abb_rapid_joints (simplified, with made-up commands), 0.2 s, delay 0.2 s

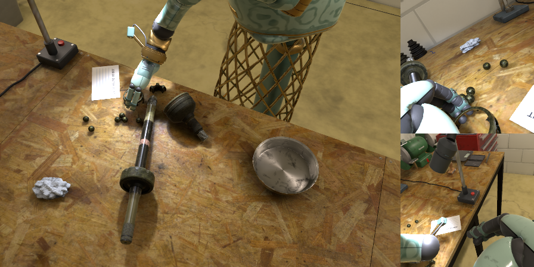R joints 155 26 94 137 109 72 -1, 258 16 273, 26 72 -64, 73 -58 -36, 81, tips 13 -10 103, 18 89 104, 3 90 105. L joints 117 1 26 100 69 57 -11, 476 149 16, 31 -7 -95, -52 -85 -10, 47, tips 13 -8 105, 18 -69 105, 3 -67 105. Torso joints 723. Camera 543 766 712, -23 -53 -82, -93 36 3
T_ROB_R: MoveAbsJ [154.6,25.6,93.7,136.5,109.4,72.1,-1.3], v10, fine, tool0;
T_ROB_R: g_MoveTo 80.6;
T_ROB_R: Set_thumb [12.6,-10.3,103.3];
T_ROB_R: Set_index [17.8,89.0,104.3];
T_ROB_R: Set_middle [3.4,89.6,105.3];
T_ROB_L: MoveAbsJ [116.7,1.3,26.4,100.3,69.3,57.5,-11.2], v10, fine, tool0;
T_ROB_L: g_MoveTo 47.4;
T_ROB_L: Set_thumb [13.5,-8.0,104.7];
T_ROB_L: Set_index [17.7,-68.6,105.3];
T_ROB_L: Set_middle [3.4,-67.4,105.3];
Set_torso [723.4];

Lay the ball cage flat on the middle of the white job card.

T_ROB_R: MoveAbsJ [154.7,25.5,93.8,136.6,109.5,72.1,-1.2], v10, fine, tool0;
T_ROB_L: MoveAbsJ [118.4,1.5,26.9,100.9,70.5,57.7,-12.5], v50, fine, tool0;
T_ROB_L: g_MoveTo 25.8;
T_ROB_L: Set_thumb [13.3,-19.9,103.6];
T_ROB_L: Set_index [17.8,-58.8,104.2];
T_ROB_L: Set_middle [3.4,-63.2,104.2];
